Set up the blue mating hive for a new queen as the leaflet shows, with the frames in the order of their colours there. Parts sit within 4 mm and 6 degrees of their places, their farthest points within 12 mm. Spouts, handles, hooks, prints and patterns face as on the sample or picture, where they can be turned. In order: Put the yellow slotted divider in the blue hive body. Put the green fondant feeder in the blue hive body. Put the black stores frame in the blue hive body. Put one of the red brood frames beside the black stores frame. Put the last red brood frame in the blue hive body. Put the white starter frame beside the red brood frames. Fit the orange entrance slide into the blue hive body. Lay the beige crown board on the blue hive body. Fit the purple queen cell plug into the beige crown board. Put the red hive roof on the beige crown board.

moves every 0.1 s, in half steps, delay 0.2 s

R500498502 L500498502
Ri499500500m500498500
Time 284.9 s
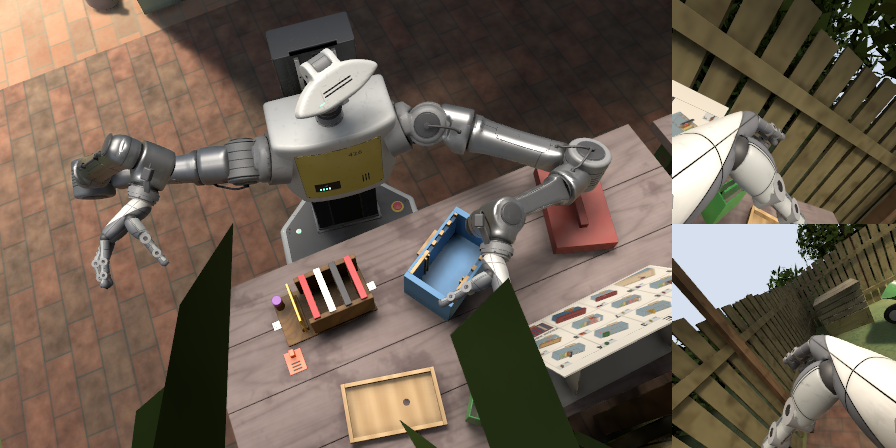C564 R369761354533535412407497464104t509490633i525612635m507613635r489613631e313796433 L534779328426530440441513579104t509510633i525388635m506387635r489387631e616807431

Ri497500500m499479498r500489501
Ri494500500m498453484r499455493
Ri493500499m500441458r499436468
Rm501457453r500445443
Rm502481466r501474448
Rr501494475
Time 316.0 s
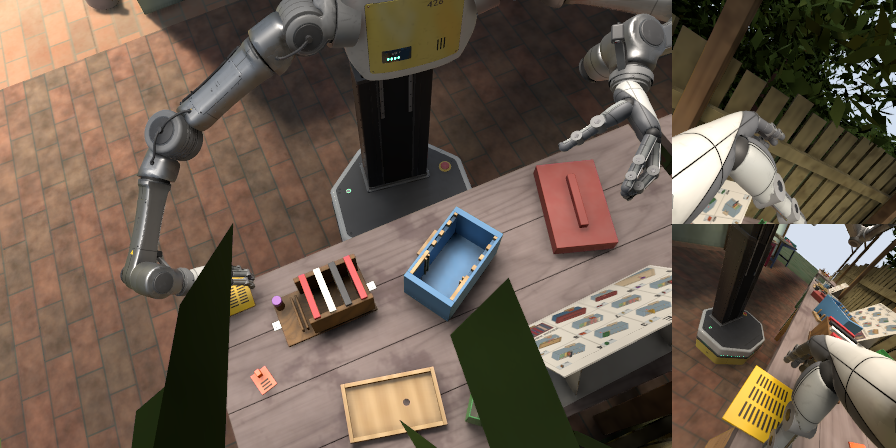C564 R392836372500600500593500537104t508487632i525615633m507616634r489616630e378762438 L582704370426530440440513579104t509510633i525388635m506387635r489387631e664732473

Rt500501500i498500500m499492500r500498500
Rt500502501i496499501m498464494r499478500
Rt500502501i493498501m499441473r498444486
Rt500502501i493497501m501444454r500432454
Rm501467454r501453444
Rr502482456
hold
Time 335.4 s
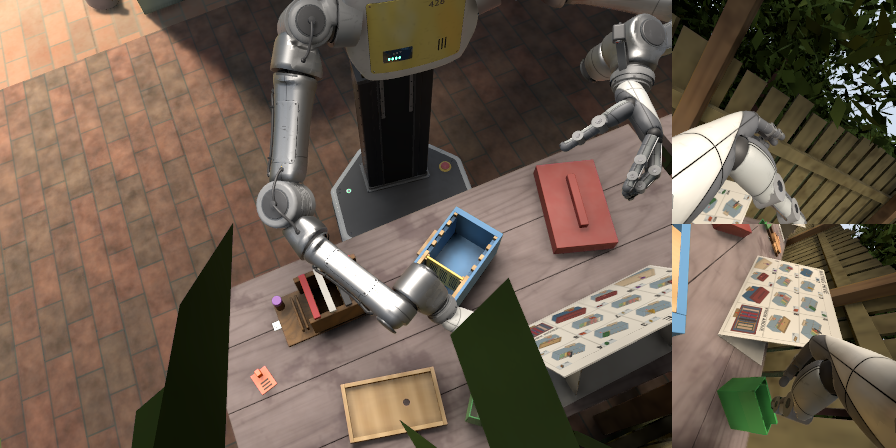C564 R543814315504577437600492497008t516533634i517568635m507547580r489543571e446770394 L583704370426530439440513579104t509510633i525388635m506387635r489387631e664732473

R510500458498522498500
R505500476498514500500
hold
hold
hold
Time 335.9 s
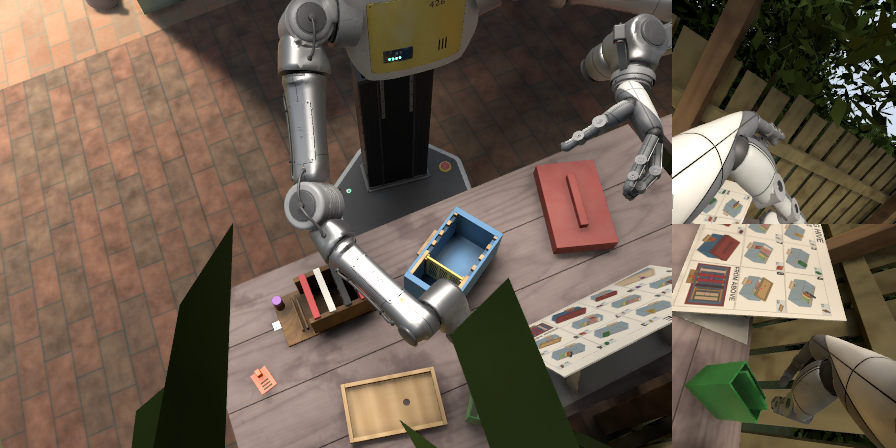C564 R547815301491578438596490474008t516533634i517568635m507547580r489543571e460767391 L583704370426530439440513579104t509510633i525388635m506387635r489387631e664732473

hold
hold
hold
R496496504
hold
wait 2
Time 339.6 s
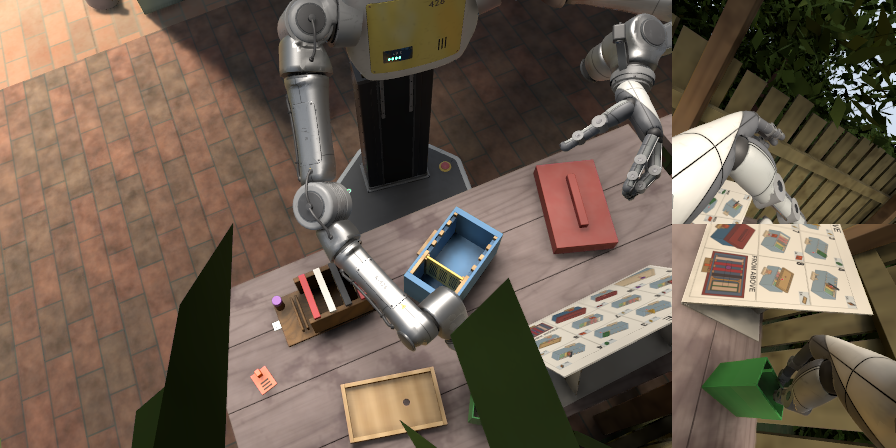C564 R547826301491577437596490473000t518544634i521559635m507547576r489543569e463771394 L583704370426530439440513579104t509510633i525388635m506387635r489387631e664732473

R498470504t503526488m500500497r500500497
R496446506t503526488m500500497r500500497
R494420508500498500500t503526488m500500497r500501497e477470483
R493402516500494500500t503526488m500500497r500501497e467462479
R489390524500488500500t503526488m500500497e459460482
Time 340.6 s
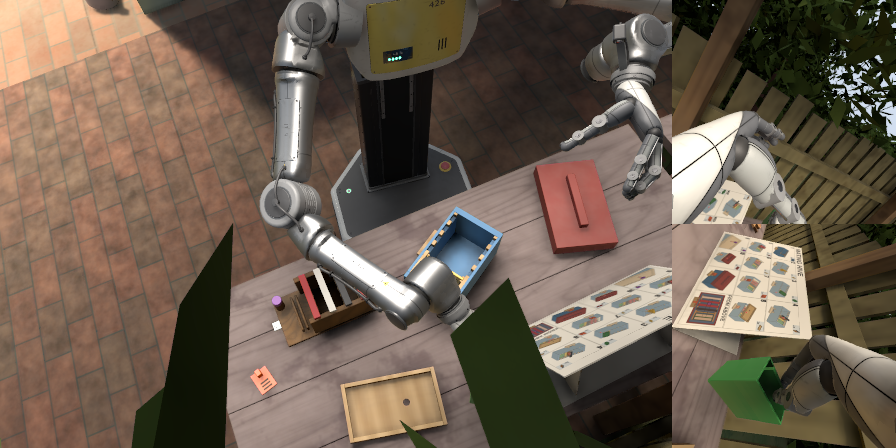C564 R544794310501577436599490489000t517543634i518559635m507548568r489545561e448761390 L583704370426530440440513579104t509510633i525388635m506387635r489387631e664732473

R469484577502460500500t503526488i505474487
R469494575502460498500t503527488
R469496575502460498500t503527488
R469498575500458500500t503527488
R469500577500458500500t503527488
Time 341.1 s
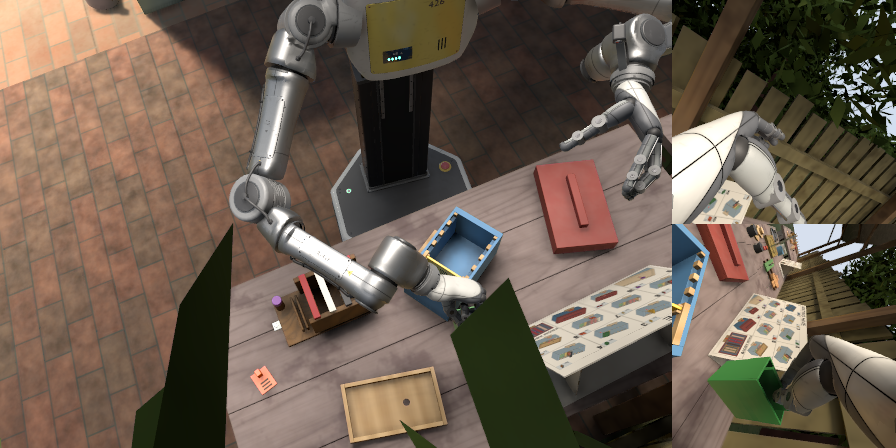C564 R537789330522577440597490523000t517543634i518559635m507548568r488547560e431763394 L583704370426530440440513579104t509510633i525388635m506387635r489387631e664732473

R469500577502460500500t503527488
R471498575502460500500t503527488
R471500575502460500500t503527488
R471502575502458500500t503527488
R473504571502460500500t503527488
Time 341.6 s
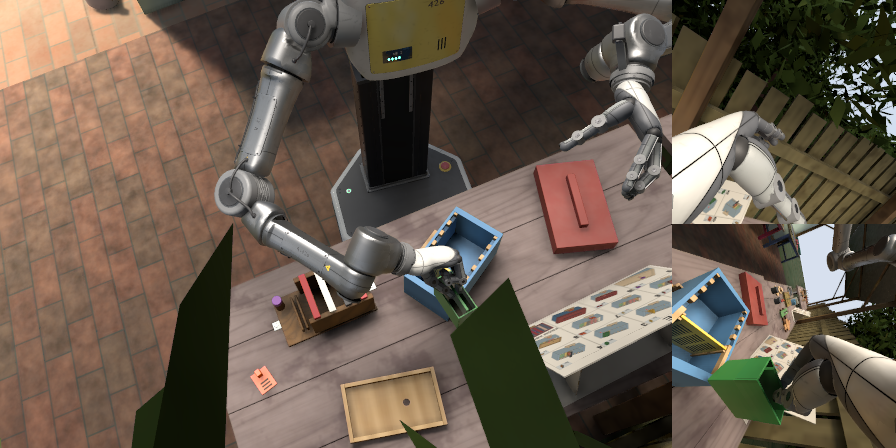C564 R531788350541577452583490555000t517543634i518559635m507548568r488547560e421767400 L583704370426530440440513579104t509510633i525388635m506387635r489387631e664732473

R475504565500464500500t503527488
R478508555500470500500t503527488
R486512541502478500500t503527488
R491512524502488500500t503527488
Rt503527488
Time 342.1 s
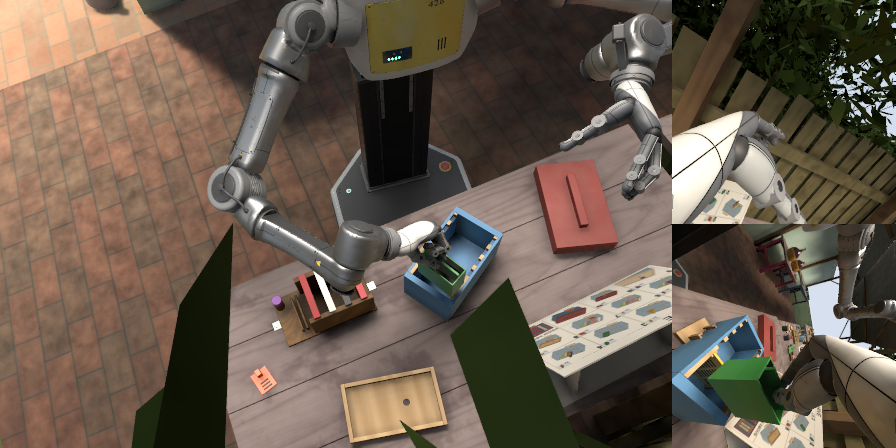C564 R525790366554577466562491578000t517543634i518559635m507548568r488547560e416770405 L583704370426530440440513579104t509510633i525388635m506387635r489387631e664732473

R498500504t503527488
Rt503527488
Rt503527488
Rt503527488
Rt503527488
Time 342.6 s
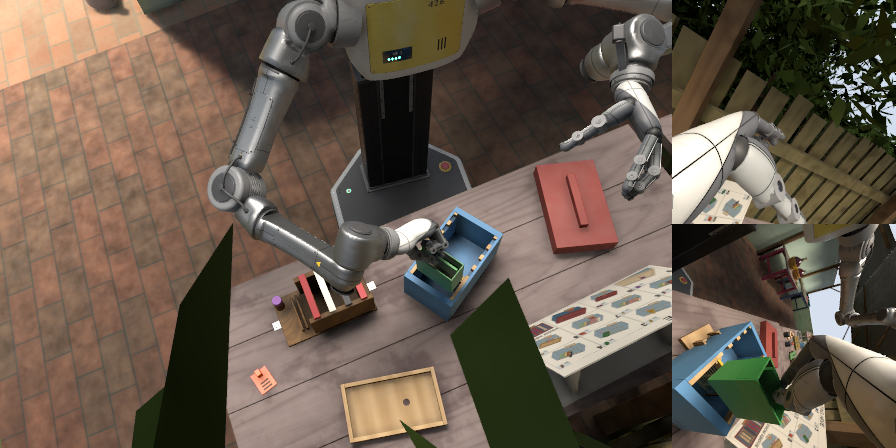C564 R525792368555577469560490580000t517543634i518559635m507548568r488547560e415772406 L583704370426530440440513579104t509510633i525388635m506387635r489387631e664732473

R500498502t503527488
Rt503527488
R500498502t503527488
Rt503527488
Rt503527488
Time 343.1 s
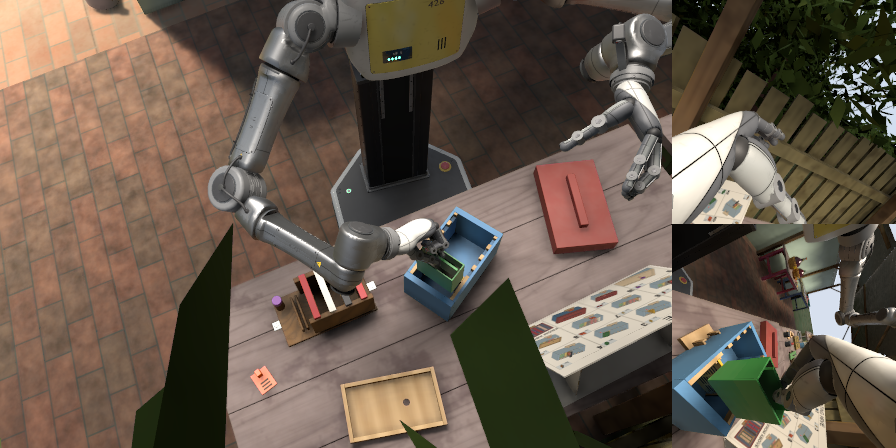C564 R525792368555577469560490580000t517543634i518559635m507548568r488547560e415772406 L583704370426530440440513579104t509510633i525388635m506387635r489387631e664732473

R498498502500498500500t503527488
R498502500498496502500t503527488
R498506500496496504500t503527488
R498508500496496504500t503527488
R498508500496494506500t503527488
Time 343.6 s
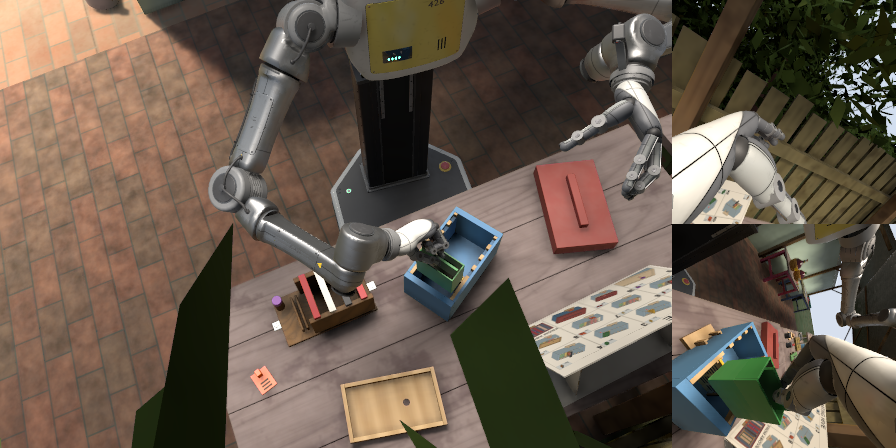C564 R525792368555578469558491581000t517543634i518559635m507548568r488547560e416772406 L583704370426530439440513579104t509510633i525388635m506387635r489387631e664732473

R498510502t503527488
R498512502498498502500t503527488
R498516502t503527488
R498516502t503527488
R498516502t503527488
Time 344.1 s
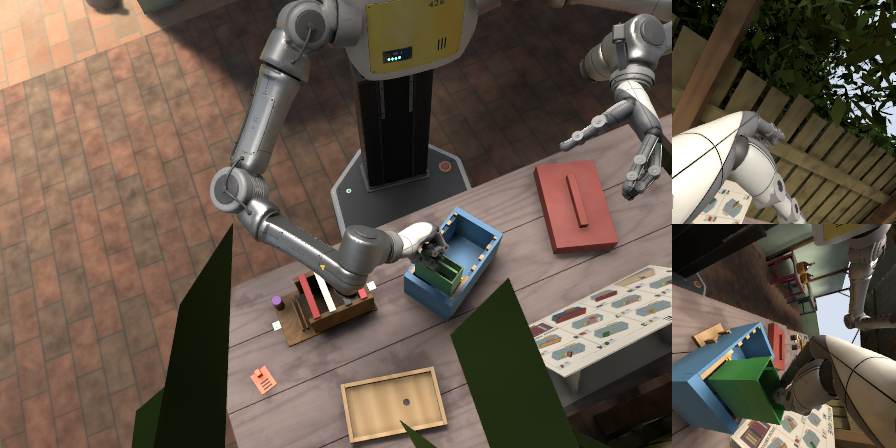C564 R525796367553579469556495583000t517543634i518559635m507548568r488547560e417771405 L583704370426530440440513579104t509510633i525388635m506387635r489387631e664732473

R498514502t503527488
Rt503527488
Rt503527488
Rt503527488
Rt503527488
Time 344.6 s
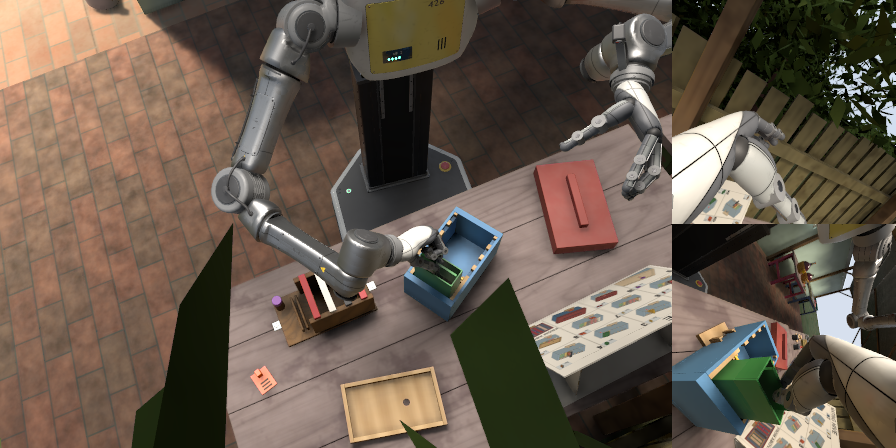C564 R525800367553579469556495583000t517543634i518559635m507548568r488547560e417773406 L583704370426530440440513579104t509510633i525388635m506387635r489387631e664732473

R498500504t503527488
R498512504t503527488
R500528504498500502500t503527488
R500548502t503527488
R500562502t503527488
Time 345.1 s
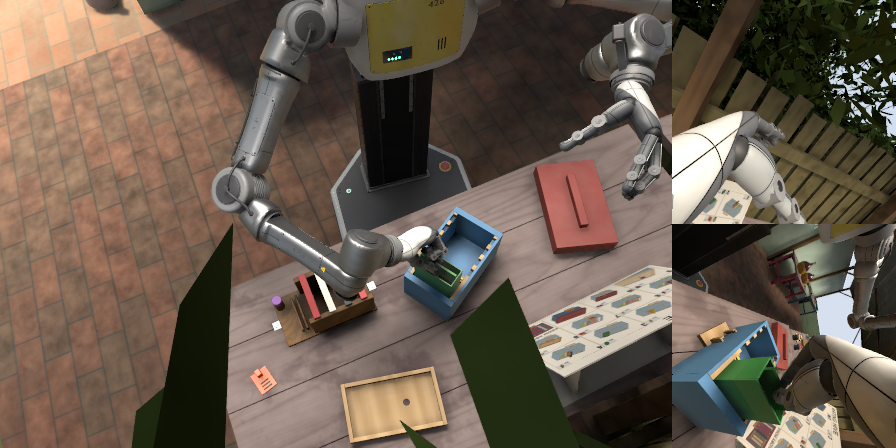C564 R525802368553579469556495583000t517543634i518559635m507548568r488547560e417773406 L583704370426530439440513579104t509510633i525388635m506387635r489387631e664732473

R498564502t503527488
R498556504t503527488
R498540504t503527488
R498528504500500500500t503527488
R498520500t503527488
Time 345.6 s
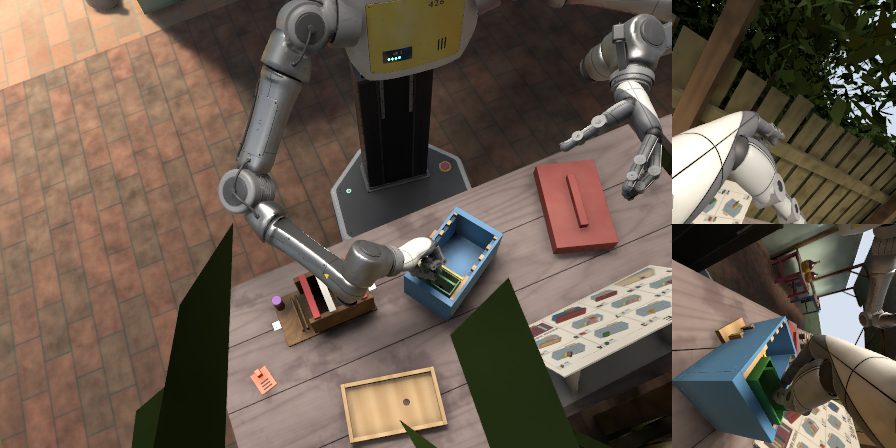C564 R525817368552579469556496583000t517543634i518559635m507548568r488547560e418780410 L583704370426530440440513579104t509510633i525388635m506387635r489387631e664732473

R498518502t503527488
R498510502t503527488
Rt503527488
Rt502527488
Rt502527488
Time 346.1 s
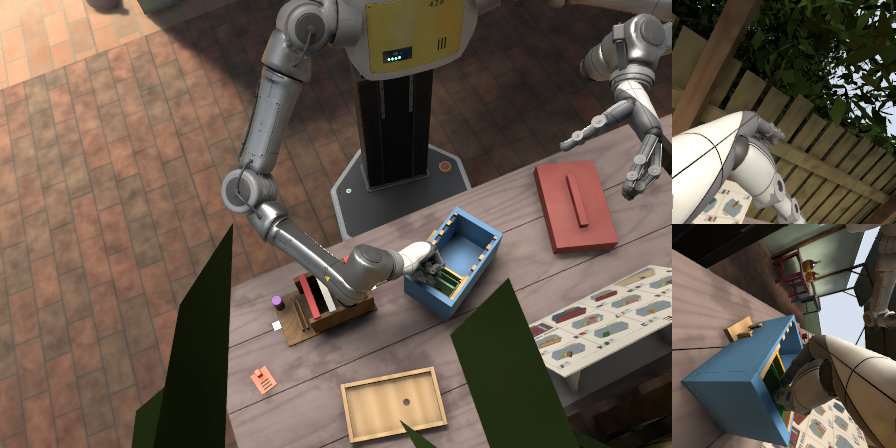C564 R525821368552579469556496583000t517543634i518559635m507548568r488547560e419782411 L583704370426530439440513579104t509510633i525388635m506387635r489387631e664732473

R500498502t502520491i504480491
Rt500507498i501493498
Rt500499500i500501500
hold
Ri500501500
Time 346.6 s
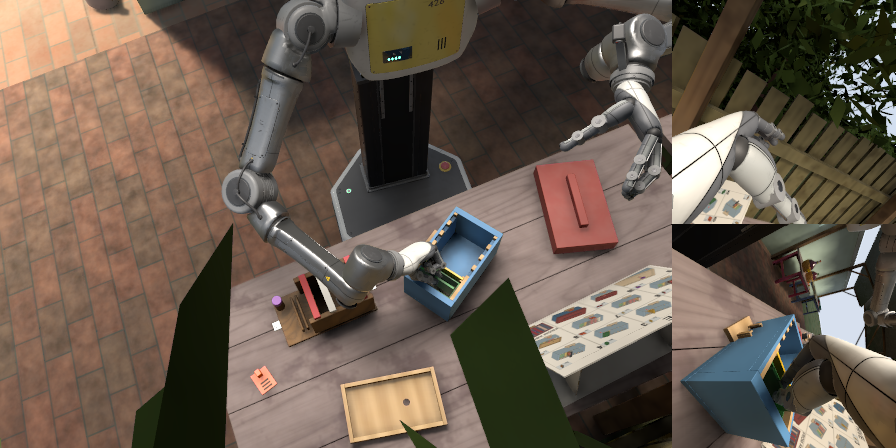C564 R525822368552579469556496583000t517542634i517559636m507548568r488547560e419782411 L583704370426530439440513579104t509510633i525388635m506387635r489387631e664732473

Rt500500499
Rt500498500i500503500
R498498502t500496499i500504499
hold
Rt500497500i500502500m500499503r500498503
Rm500497505r500499505
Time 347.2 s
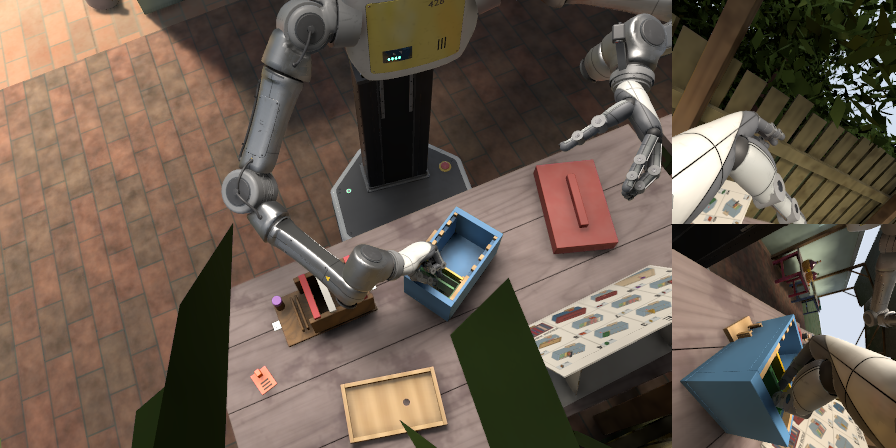C564 R525821368552579469556496583000t517539634i518563635m507548568r488547560e419782411 L583704370426530439440513579104t509510633i525388635m506387635r489387631e664732473

Rr500499505
Rm500499503r501499504
hold
Rt500498501m500501501r500499501
R498496502t499495501i499502500m500501503r500499501
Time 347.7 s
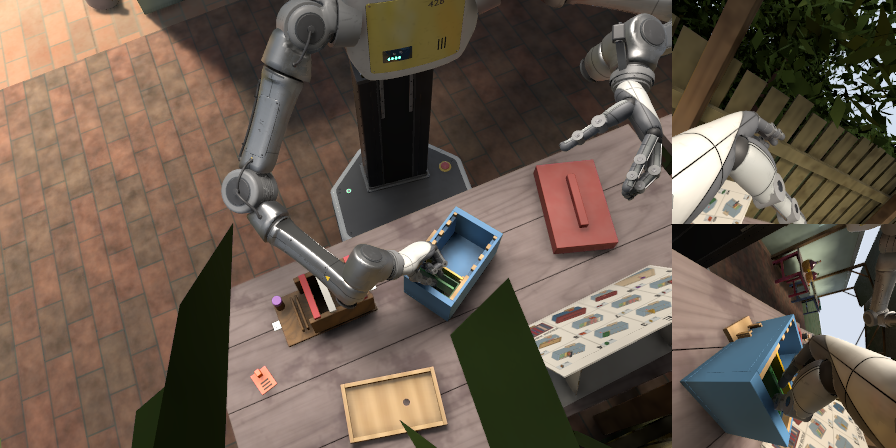C564 R525821368552579469556496583002t516538634i518565635m507546573r489545566e419782411 L583704370426530439440513579104t509510633i525388635m506387635r489387631e664732473

R498484502t499490501i499506500m500501504r500499503
R496468500t498489501m500501505r500499504
R482452501500504500500t498491500m500500502
R464444502500510500500t499496500m500500502r500500502
R434460503500520498500t500502499m500500502e439486529
R408482504500526498500e420494554
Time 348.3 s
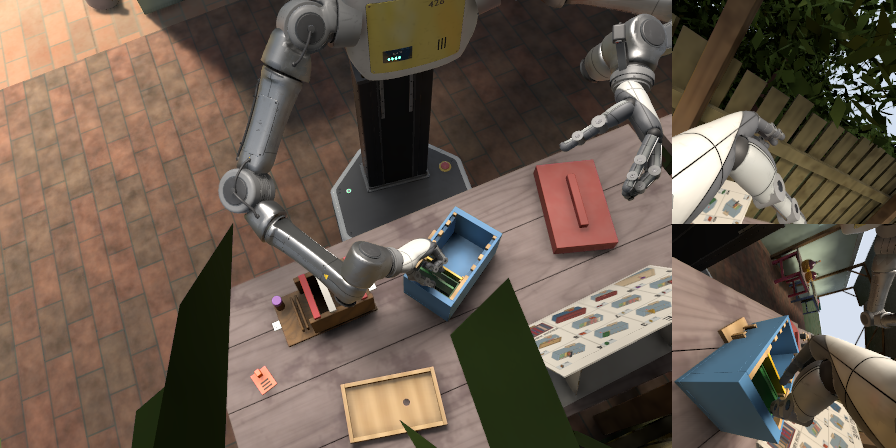C564 R524816368552579468557496582015t515527635i517571635m507547578r489543570e417780410 L583704370426530440440513579104t509510633i525388635m506387635r489387631e664732473

R394498505500530498500
R392502503500530498500t500502500
R394504503498530498500
R396504503498530498500
R398504504500532498500
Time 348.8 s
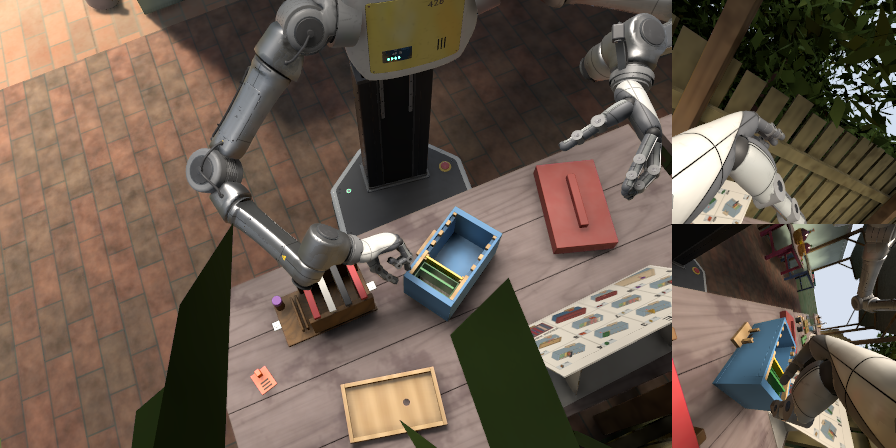C564 R501811368544579457574495567014t515529634i517571635m507547580r489544571e397776423 L583704370426530440440513579104t509510633i525388635m506387635r489387631e664732473

R398506502500530498500
R406508502498528500500
R420512501498524500500
R450522502500516500500
R474534503500508500500
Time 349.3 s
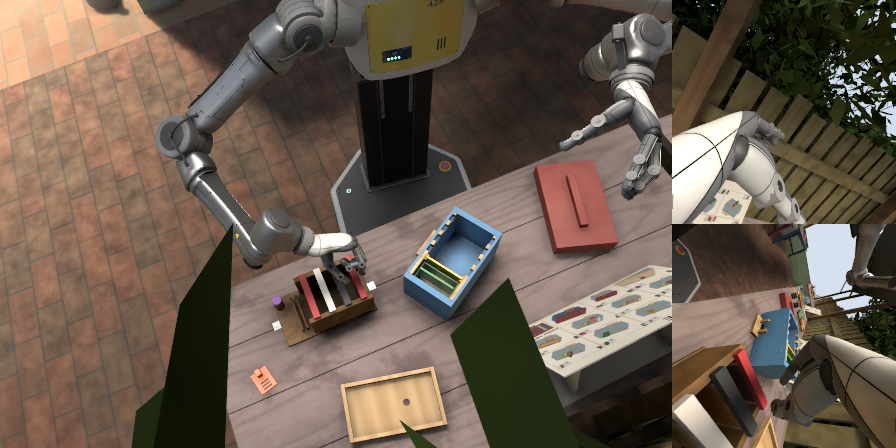C564 R475813368532578446589495546013t515530634i517571635m507547580r489544571e380770443 L583704370426530440440513579104t509510633i525388635m506387635r489387631e664732473

R492538502
R500532500
R502528502
R500524504
R500514504
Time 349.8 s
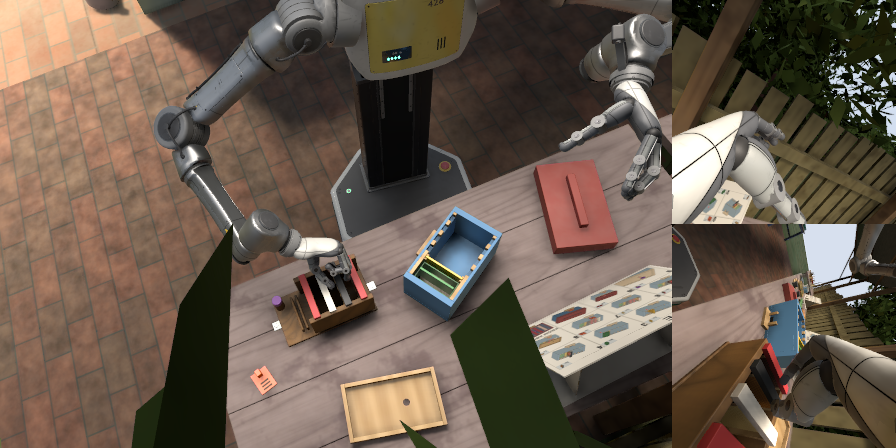C564 R467820368529578444592494539013t515530634i517571635m507547580r489544571e378772449 L583704369426530440440513579104t509510633i525388635m506387635r489387631e664732473

R500504502
hold
hold
hold
hold
Rt501503500i500497500
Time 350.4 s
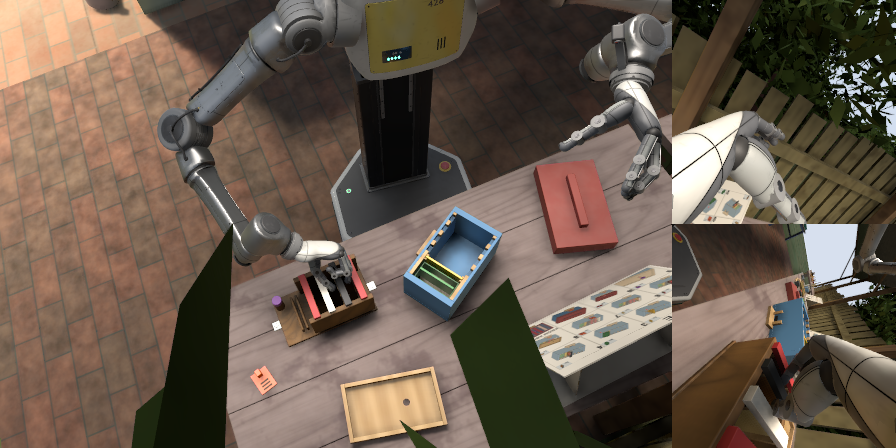C564 R467824368528578444592494539013t515530634i517571635m507547580r489544571e379774450 L583704370426530440440513579104t509510633i525388635m506387635r489387631e664732473

Rt501504500i500495500
hold
Rt500504500i500495500
Ri500495500
Rt501503500i500499500
Rt500502499i501497499
Rt500507498i501492497m500500498r500500499
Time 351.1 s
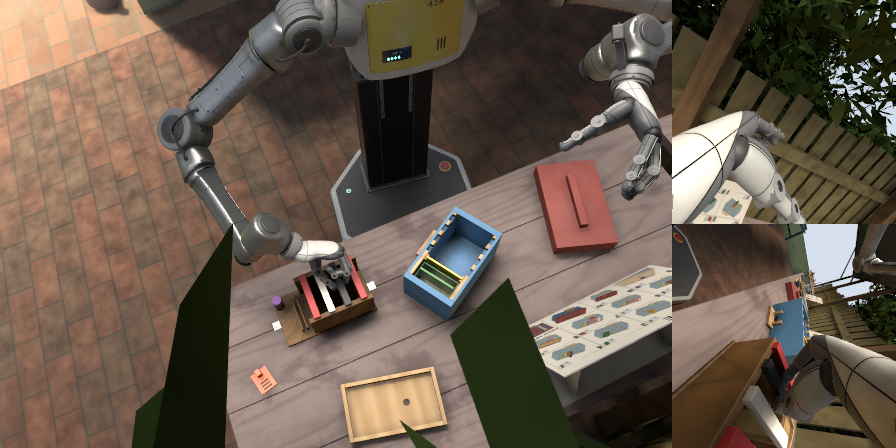C564 R467824368528578444592494539005t516535634i517566636m507547580r489544571e379774450 L583704370426530439440513579104t509510633i525388635m506387635r489387631e664732473

Rt501512496i502486495m500500496r500500497
Rt501514496i502486495
R500490502t501514496m500500497r500500497
R500474502t501513496m500500497r500500497e498494496
R500448502t501513496m500500497r500500497
R500424504t501513496m500500497r500500497
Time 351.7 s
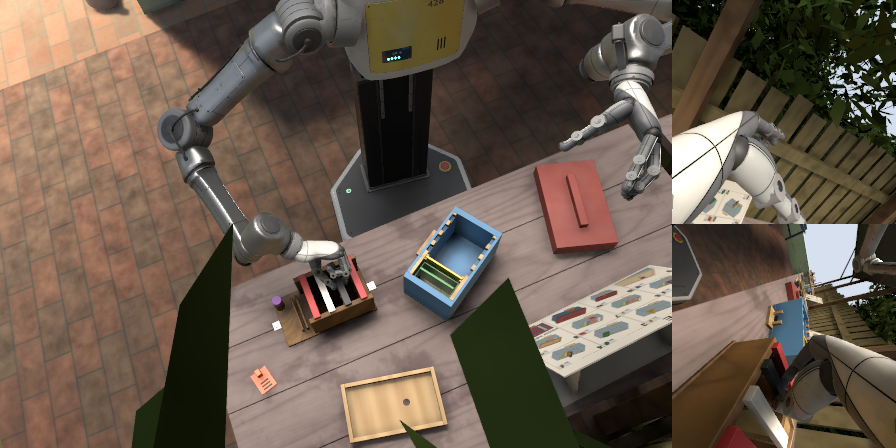C564 R467824368528578444592494539004t516536634i517564635m507547576r489544568e379774450 L583704370426530440440513579104t509510633i525388635m506387635r489387631e664732473

R500402502t501513496m500500497r500501497
R502392502t501513496m500500497r500501497
R520400505500496500500t501513496m500500497r500501497
R553418512500488500500t501513496m500500497r500501498
R583444514500480498500t501513496m500500497r500501498
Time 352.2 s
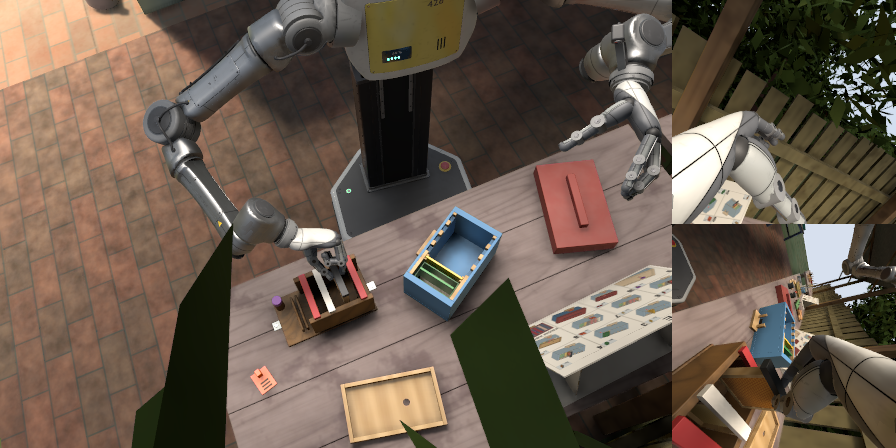C564 R467804368528578443592495539004t516536634i517564635m507548572r489544563e375762447 L583704370426530439440513579104t509510633i525388635m506387635r489387631e664732473

R599464518500476498500t501513496m500501498r500501499
R605480519500474500500t501513496r500501499
R607488521500474500500t501513496e569536423
R609492521500474498500t501513496
R609496521500474498500t501513496
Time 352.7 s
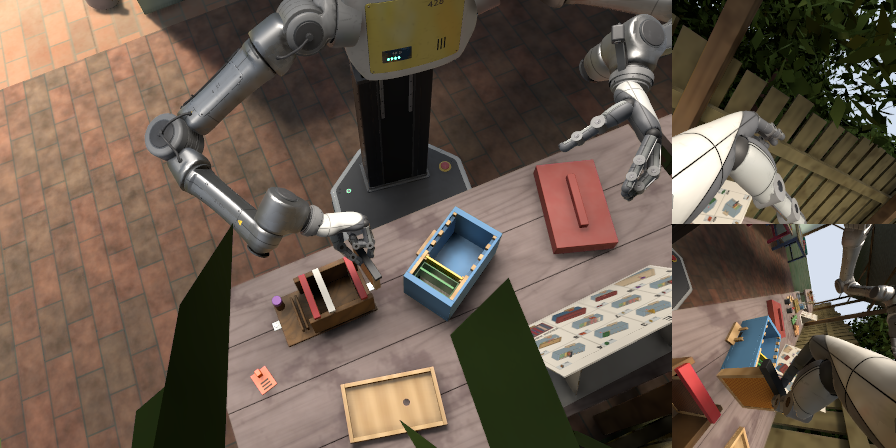C564 R487791371537578449585495553004t516536634i517564635m508548568r489546560e382760431 L583704369426530439440513579104t509510633i525388635m506387635r489387631e664732473

R607498521500474500500t501513496
R605500521500476500500t501513496
R603500522500476500500t501513496
R593502518500478498500t501513496
R575506515500482498500t501513496
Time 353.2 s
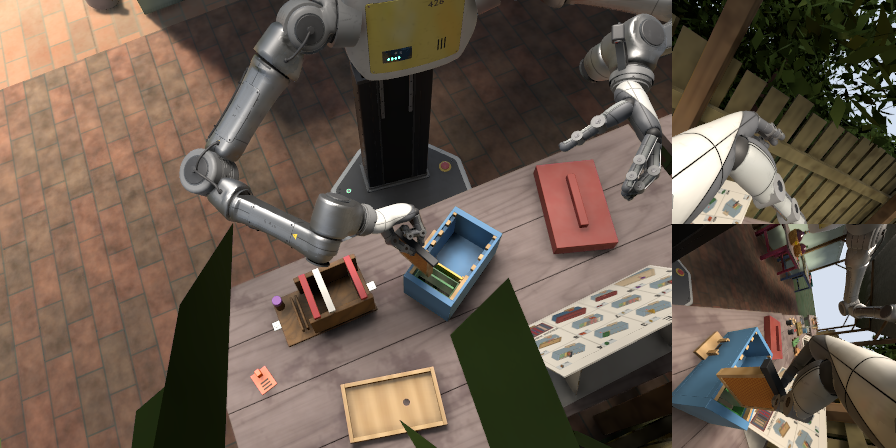C564 R516791376547578459571495571004t516536634i517564635m508549568r489546560e402768413 L583704370426530439440513579104t509510633i525388635m506387635r489387631e664732473

R551510512500488498500t501514496
R526508509500492500500t501514496
R508504506t501514496
Rt501513496
Rt501513496
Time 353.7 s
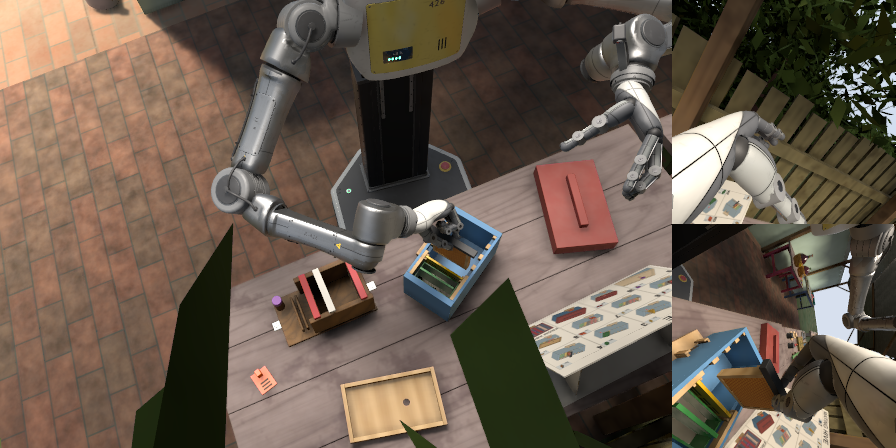C564 R534793379553578466560494580004t516536634i517564635m508549568r489546560e418772405 L583704370426530439440513579104t509510633i525388635m506387635r489387631e664732473

Rt501513496
R498504500498502500500t501513496
R496516500498502502500t501513496
R496534502t501514496
R496552502500502502500t501514496
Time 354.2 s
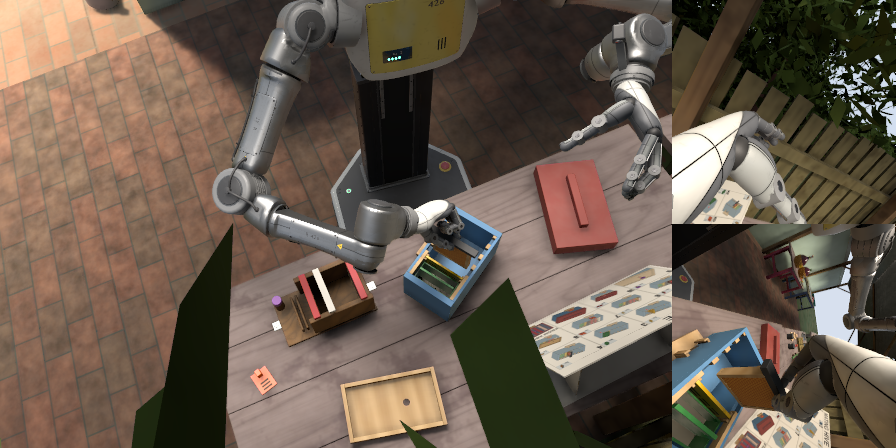C564 R534794379553578466560495580004t516536634i517564635m508549568r489546560e418772405 L583704370426530439440513579104t509510633i525388635m506387635r489387631e664732473

R498562502t501514496
R498566502t501513495
R498560502t501514495
R498548502t501514495
R498534502t501513496
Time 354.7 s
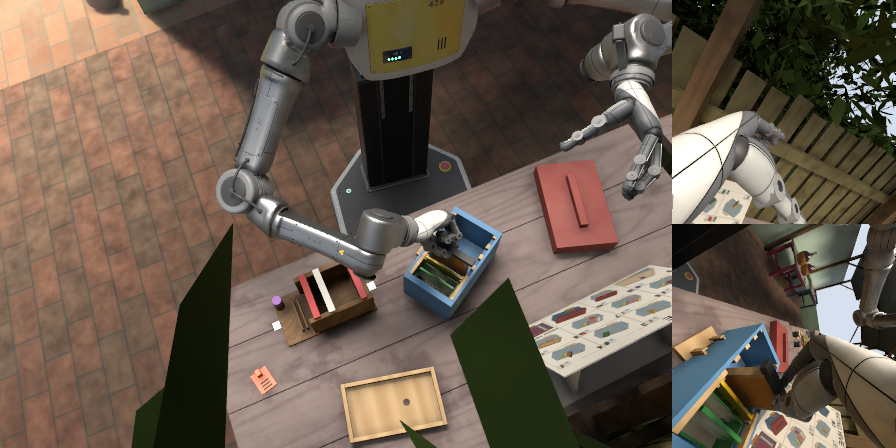C564 R533808379551578465561495579004t516536634i517564635m508549568r489546560e418778408 L583704370426530439440513579104t509510633i525388635m506387635r489387631e664732473

R498524502t501513496
R498520502t501513496
R498518502t501513496i502488496
R498514504t501513496
Rt501513496
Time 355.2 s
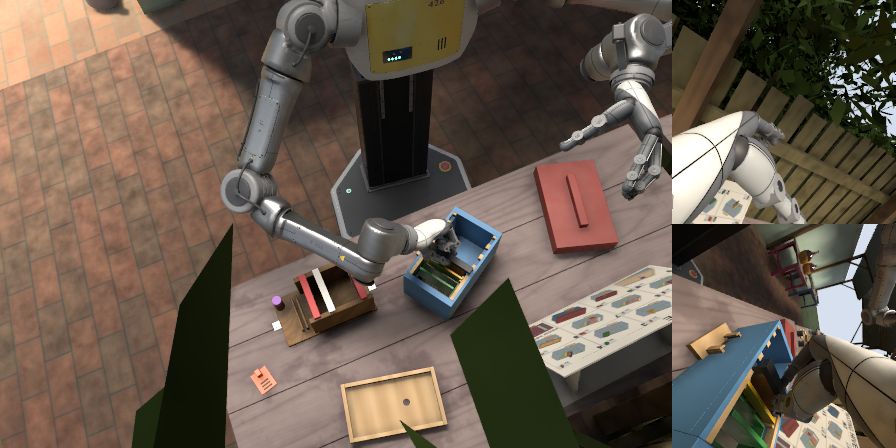C564 R533817379551578465561496579004t516536634i517564635m508549568r489546560e419782411 L583704370426530439440513579104t509510633i525388635m506387635r489387631e664732473

R498498502t501513496
Rt501513496
Rt501513496
Rt501513496
R498498502t501510497i501491497
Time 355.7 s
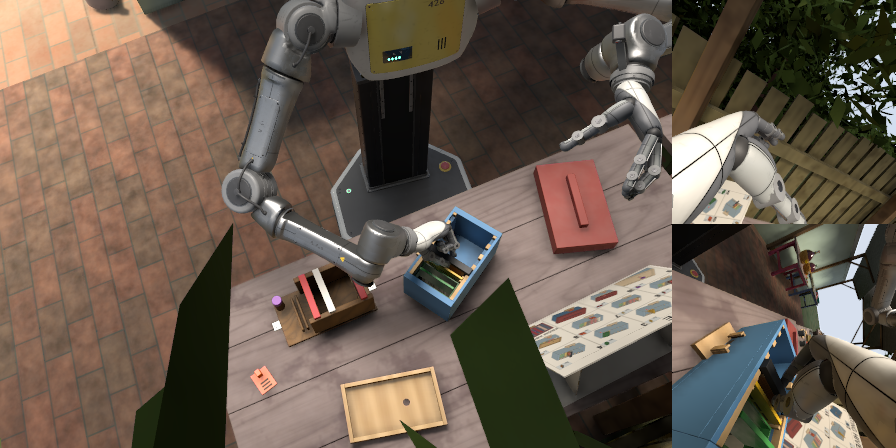C564 R533819379551578465561496579004t516536634i517564635m508549568r489546560e419783412 L583704370426530439440513579104t509510633i525388635m506387635r489387631e664732473

Rt500503499i500497499
Rt500499500i500501500
hold
Rt500499500i500501500
Rt500499500i500502500m500500501r500499501
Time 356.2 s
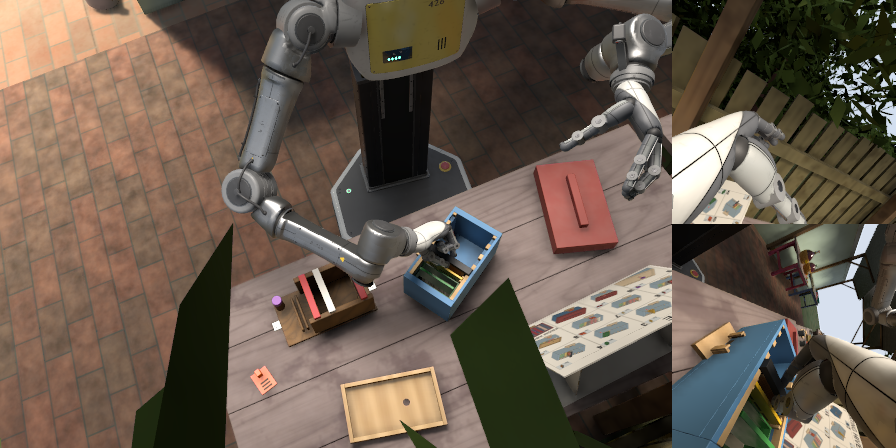C564 R533819379551578465561496579006t516535634i517565635m508549568r489546560e419783412 L583704370426530440440513579104t509510633i525388635m506387635r489387631e664732473

Rt499497500i499504500m500501504r500498505
Rm499500505r500499506
Rm499499505r500499507
Rt500497501i500501500m499500504r500499505
Rm500500502
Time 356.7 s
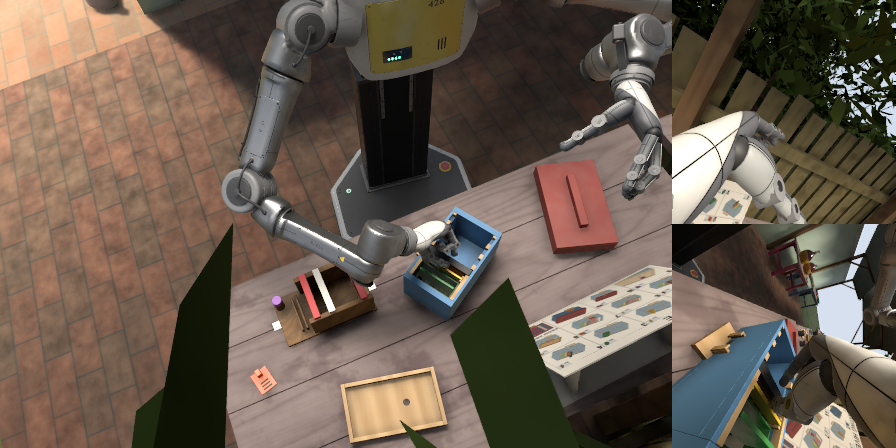C564 R533819379551578465561496579009t516534634i516569635m507549571r489545564e419783412 L583704370426530439440513579104t509510633i525388635m506387635r489387631e664732473

Rm500500502
Rt499497501m500500502
Rm500500502
Rt499496501m500500502
R498496502t499494500i500501500
R498484500m500499501
R496468500t499494500m500499501
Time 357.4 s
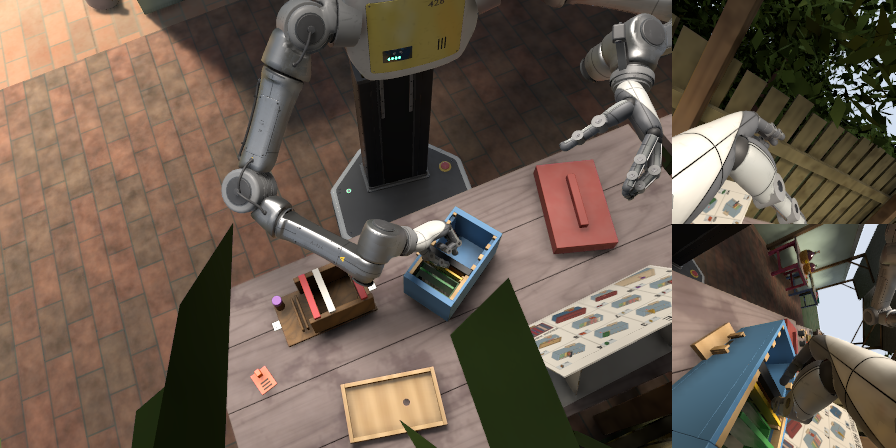C564 R533819379551578465561496579010t516533634i516570635m507548577r489544569e419783412 L583704370426530439440513579104t509510633i525388635m506387635r489387631e664732473

R480450497500502500500t500499500m500499501r500500501
R458444494500508500500t500502500m500500502
R427462487500512498500r500500502
R405486482500516498500e428488543
R393502479500518498500t500501500m500500501e424492553
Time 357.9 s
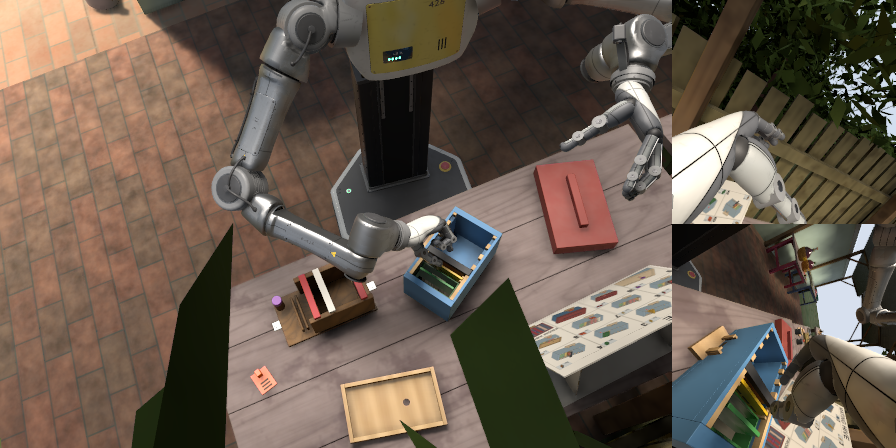C564 R528809378550578463564496577014t515528634i517571635m507547579r489544570e415778411 L583704370426530440440513579104t509510633i525388635m506387635r489387631e664732473

R391504477500520500500e426488555
R393506479500520500500
R395504479498520500500
R395506479498520500500
R395504479500520500500
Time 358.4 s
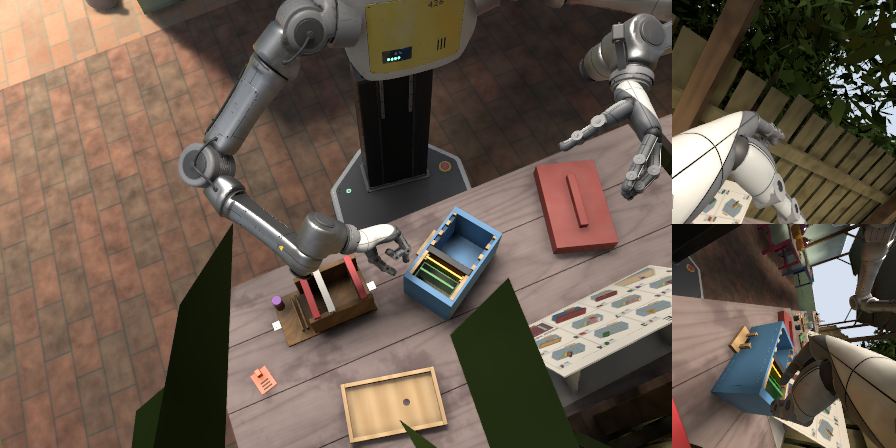C564 R500810372544578455575495565013t515530634i517571635m507547580r489544571e395774424 L583704370426530440440513579104t509510633i525388635m506387635r489387631e664732473

R393506479500518500500
R393504477500518500500
R395504479498520500500
R395504479498520500500
R403506480500518500500
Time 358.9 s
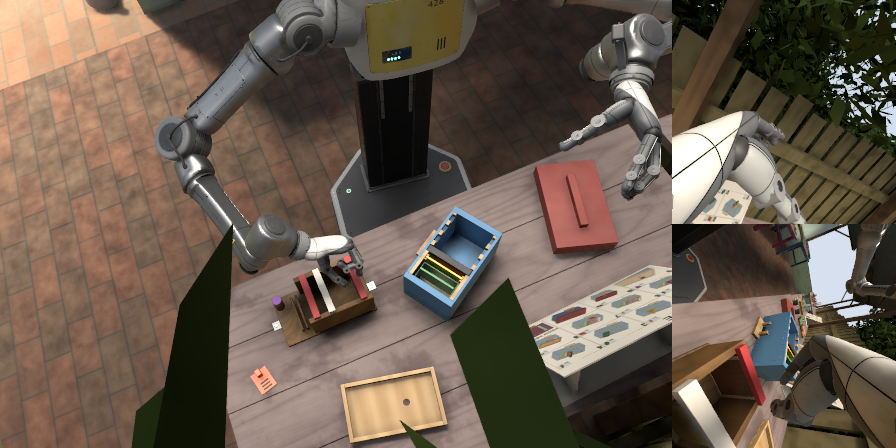C564 R473811365536578448585495552013t515530634i517571635m507547580r489544571e381769439 L583704370426530440440513579104t509510633i525388635m506387635r489387631e664732473

R415504482500516500500
R435502487500514502500e489498524
R456500492498510502500e495500516
R478500497
hold
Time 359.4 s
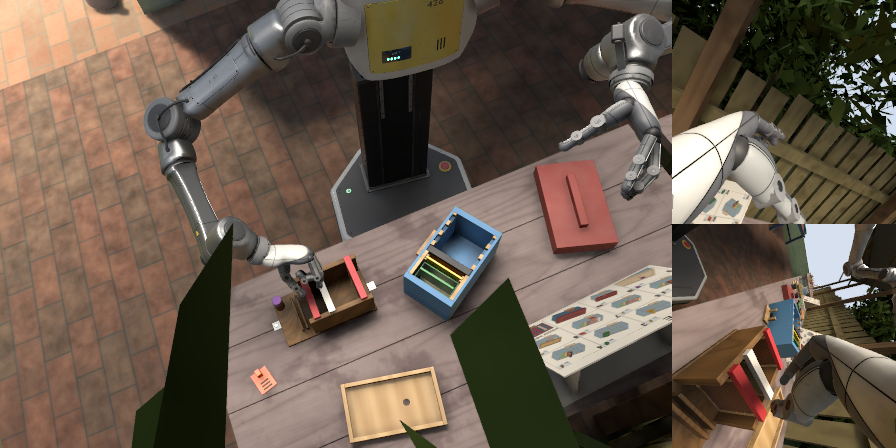C564 R451812361529577444592495540013t515530634i517571635m507547580r489544571e375765450 L583704370426530440440513579104t509510633i525388635m506387635r489387631e664732473

R502498502500500500500
hold
R502500502
R502510504
R502522504500502500500
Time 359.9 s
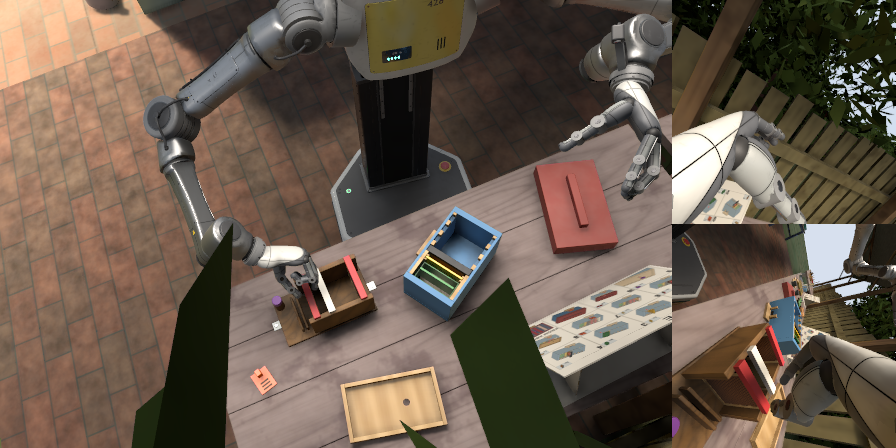C564 R449812360528577443592495538013t515530634i517571635m507547580r489544571e374765451 L583704370426530440440513579104t509510633i525388635m506387635r489387631e664732473

R502530504
R502532502
R502528504
R502524504
R502520504
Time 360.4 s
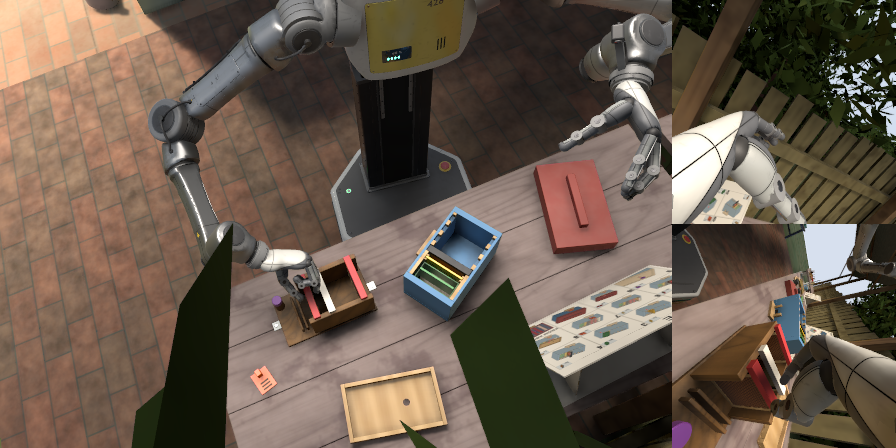C564 R449819360528577443592495538013t515530634i517571635m507547580r489544571e376769452 L583704370426530440440513579104t509510633i525388635m506387635r489387631e664732473

R500518502
R500510502
hold
hold
hold
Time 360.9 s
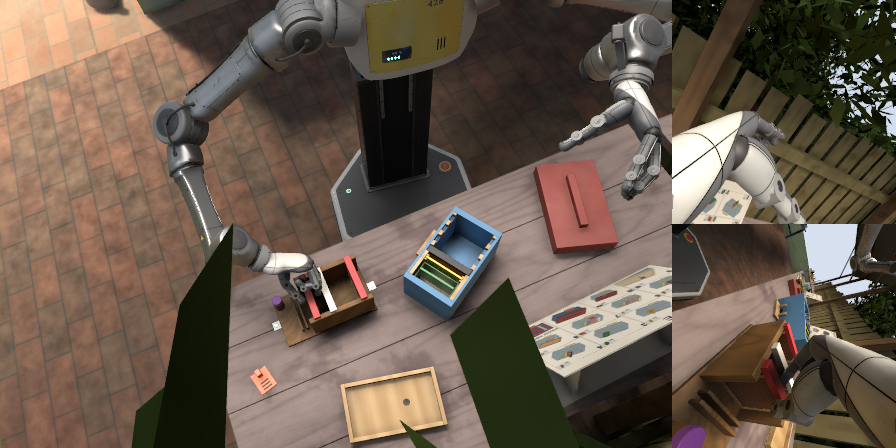C564 R449824360528577443592495538013t515530634i517571635m507547580r489544571e377772452 L583704370426530440440513579104t509510633i525388635m506387635r489387631e664732473

hold
Rt501503500i500497500
Rt501505500i500496500
Ri500495500
Rt501504500i500495500
Rt501504500i501495500
Rt501504500i501495500
Rt500503499i500496499
